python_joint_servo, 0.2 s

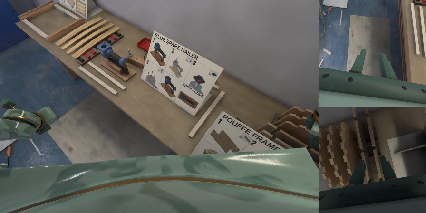R joints 69 89 -112 103 90 -88 6, 184 -596 231, -32 -32 -89, -71 70 0, 36. L joints 66 75 -115 120 35 -73 -44, 340 410 238, 47 33 -82, 58 -82 0, 33. Torso joints 578. Base. Head -4 62. Camera 65 -30 780, 48 -2 -88, -7 -100 -2
right.servo_j([1.204, 1.546, -1.947, 1.801, 1.579, -1.539, 0.111])
right.gripper.move(0.036)
left.servo_j([1.153, 1.306, -2.010, 2.086, 0.611, -1.270, -0.763])
left.gripper.move(0.033)
torso.move(0.578)
base.move(0.000, 0.000, 0.000)
head.move(-0.066, 1.076)

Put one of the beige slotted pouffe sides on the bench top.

right.servo_j([1.145, 1.501, -1.984, 1.730, 1.519, -1.410, 0.080])
left.servo_j([1.153, 1.304, -2.009, 2.086, 0.612, -1.272, -0.763])
